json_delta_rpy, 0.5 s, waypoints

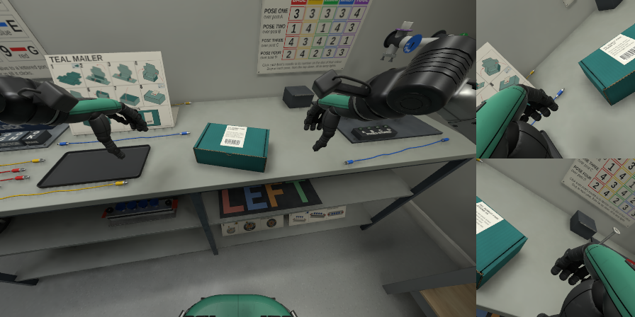R 481 -188 174, 13 8 -99, 99 -2 13, 55, tips 15 12 124, 21 82 125, 4 82 125, -12 82 122, -27 84 110. L 469 263 171, 12 -11 -99, -97 21 -14, 76, tips 15 -1 125, 21 -93 126, 4 -92 125, -12 -93 121, -28 -94 107. Base. Head 0 36. Camera 161 0 417, 70 0 -71, 0 -100 0

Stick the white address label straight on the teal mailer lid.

{"done": true}
